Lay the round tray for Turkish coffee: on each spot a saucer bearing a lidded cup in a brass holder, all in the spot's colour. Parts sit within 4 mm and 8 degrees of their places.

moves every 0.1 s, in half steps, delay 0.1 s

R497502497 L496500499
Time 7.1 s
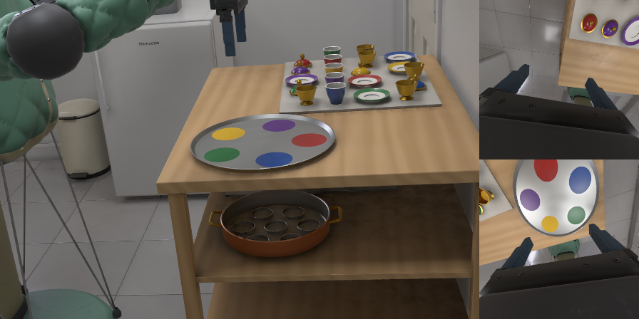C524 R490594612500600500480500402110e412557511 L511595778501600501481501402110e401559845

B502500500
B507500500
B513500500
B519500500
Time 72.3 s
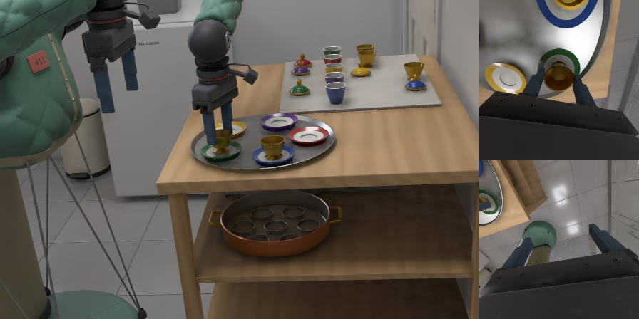C524 R439593533500600500480500402110e340575466 L477640597500600500448500414054e493541715

hold
L497500503500500500518
hold
L499498502
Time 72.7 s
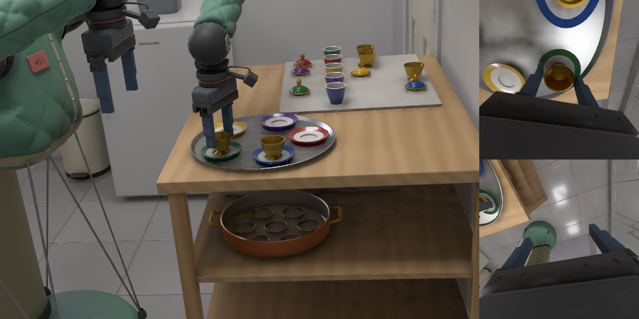C524 R439593533500600500480500402110e340575466 L477641597500600500448500414071e493542714

hold
L499492502
L497478503e498494496
L502460507e496486502
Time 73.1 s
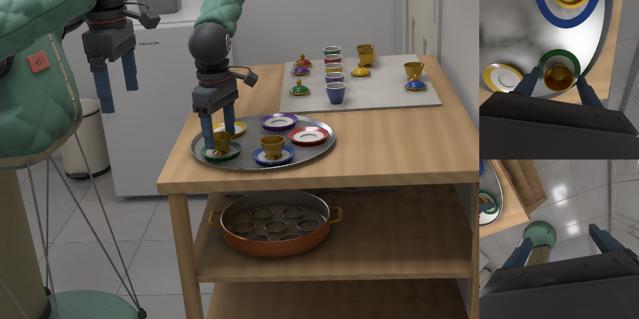C524 R439593533500600500480500402110e340575466 L477641597500600500448500414072e493542714

L519446518e495486519
L539446534e496490537
L558462552e498500550
L574482564e502512558
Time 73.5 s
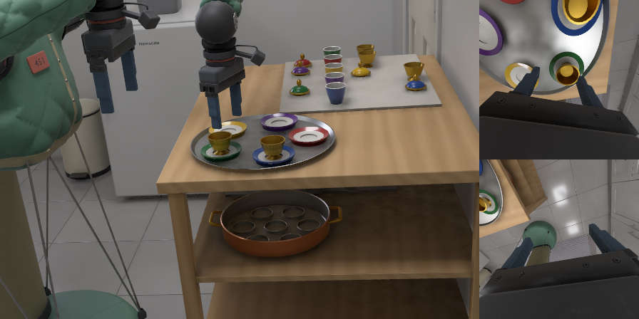C524 R439593533500600500480500402110e340575466 L483630601500600500448500414072e491537721

L581494568e502520558
L580498567e501522552
L580500569e501524552
L580498569e500522548
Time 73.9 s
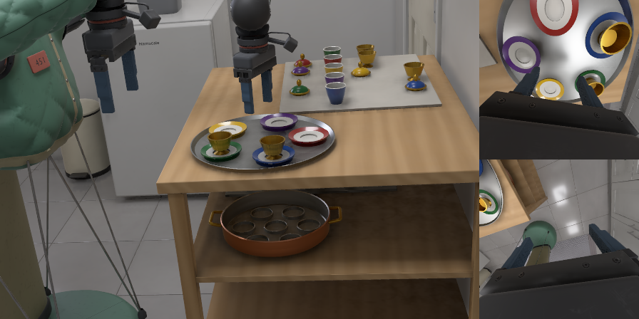C524 R439593533500600500480500402110e340575466 L501629616500600500448500414072e491539736

L582498571e498522544
L583498569e499524540
L583500569e500524536
L580500569e499524533
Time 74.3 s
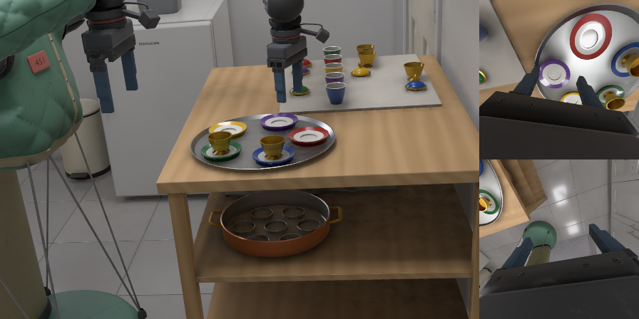C524 R439592533500600500480500402110e340575466 L520630630500600500448500415072e490543748

L580500569e499524530
L579498568e500522523
L583498569e501522518
L580498567e502522514
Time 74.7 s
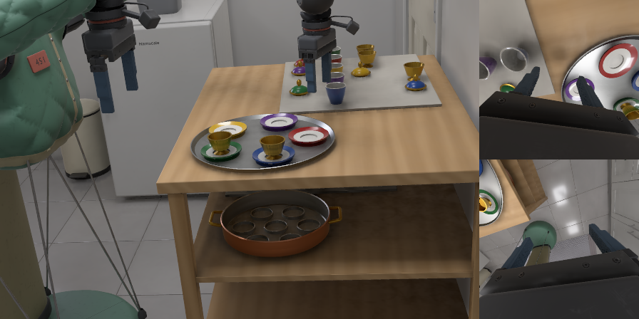C524 R439593533500600500480500402110e340575466 L541630647500600500448500414072e488547759

L580498569e504522508
L580498569e505526507
L580498569e506526502
L580500569e508524496
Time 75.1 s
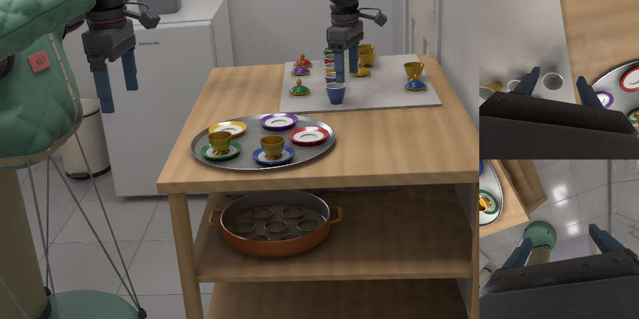C524 R439593533500600500480500402110e340575466 L557630659500600500448500414072e488550763

L580500569e509524492
L580498567e511526486
L581498568e513526480
L582500571e516530477
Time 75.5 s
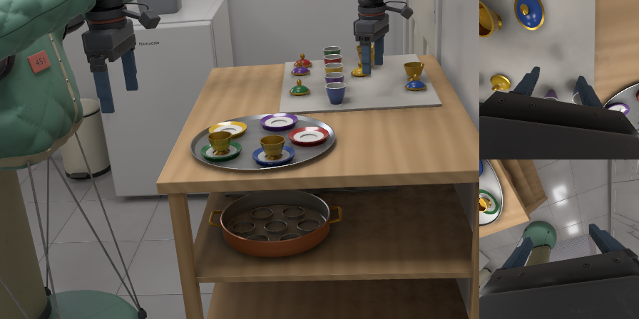C524 R439593533500600500480500402110e339575466 L576631674500600500448500414072e488554764

L580500569e515528471
L579500568
L577502564
L570506559
